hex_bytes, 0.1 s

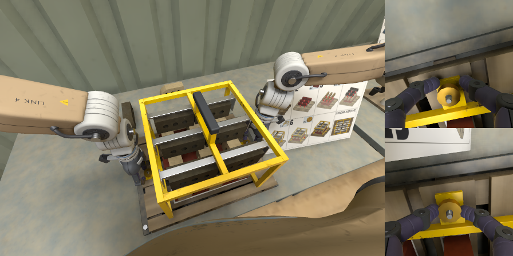R 210 539 334, -8 100 -2, 14 -1 -99, 22, tips 0 -19 145, 0 20 146. L -167 540 213, 3 100 1, -10 -1 99, 23, tips 0 21 147, 0 -19 146. Base. Camera 609, 0 80 60, 100 0 0

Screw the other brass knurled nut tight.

7F97FF7F7800800800EDD8007B281A80085A8208018007F8800800800A808008008008007EB802800800800
